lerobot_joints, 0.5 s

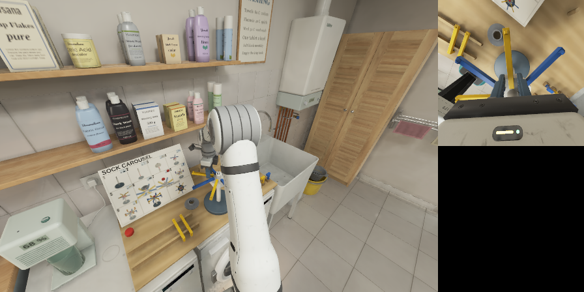R joints 9 27 98 0 55 -63, 594 -84 1108, 0 1 -100, 80 -60 0, 26. Torso joints 604. Base. Camera 6 114 1658, 78 -34 -52, -40 -92 0
{"j1.pos": 9.1, "j2.pos": 27.1, "j3.pos": 98.0, "j4.pos": 0.4, "j5.pos": 54.8, "j6.pos": -62.5, "grip.pos": 23, "t1.pos": 603.9, "forward.pos": 0.0, "left.pos": 0.0, "turn_left.pos": 0.0}

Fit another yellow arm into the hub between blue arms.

{"j1.pos": 8.6, "j2.pos": 24.5, "j3.pos": 98.2, "j4.pos": 0.2, "j5.pos": 57.1, "j6.pos": -61.2, "grip.pos": 23, "t1.pos": 604.0, "forward.pos": 0.1, "left.pos": 0.0, "turn_left.pos": 0.0}
